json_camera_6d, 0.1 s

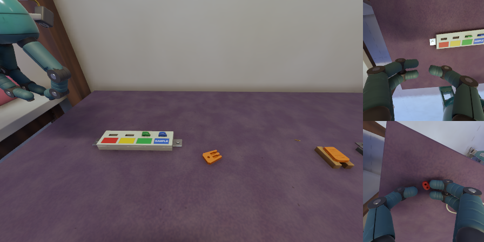R 680 150 193, -1 81 59, -91 23 -33, 21, tips 0 -20 129, 12 19 131, -12 19 131. L -239 -40 243, 0 81 58, 98 10 -14, 18, tips 0 18 130, 12 -17 131, -12 -17 130. Base. Head 0 36. Camera 242, 0 -81 -59
{"right": {"position": [0.680, 0.150, 0.193], "rotation": [0.404, 0.542, -0.737, -0.915, 0.232, -0.331], "gripper": 0.021, "thumb": [0.000, -0.020, 0.129], "index": [0.012, 0.019, 0.131], "middle": [-0.012, 0.019, 0.131]}, "left": {"position": [-0.239, -0.040, 0.243], "rotation": [0.176, -0.572, 0.801, 0.984, 0.101, -0.144], "gripper": 0.018, "thumb": [0.000, 0.018, 0.130], "index": [0.012, -0.017, 0.131], "middle": [-0.012, -0.017, 0.130]}, "base": [0.000, 0.000, 0.000], "head": [0.001, 0.629]}

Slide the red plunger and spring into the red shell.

{"right": {"position": [0.688, 0.146, 0.199], "rotation": [-0.006, 0.588, -0.809, -1.000, -0.009, 0.001], "gripper": 0.021, "thumb": [0.000, -0.020, 0.129], "index": [0.012, 0.019, 0.131], "middle": [-0.012, 0.019, 0.130]}, "left": {"position": [-0.239, -0.040, 0.243], "rotation": [0.176, -0.572, 0.801, 0.984, 0.101, -0.144], "gripper": 0.019, "thumb": [0.000, 0.019, 0.130], "index": [0.012, -0.017, 0.131], "middle": [-0.012, -0.016, 0.130]}, "base": [0.000, 0.000, 0.000], "head": [0.000, 0.626]}
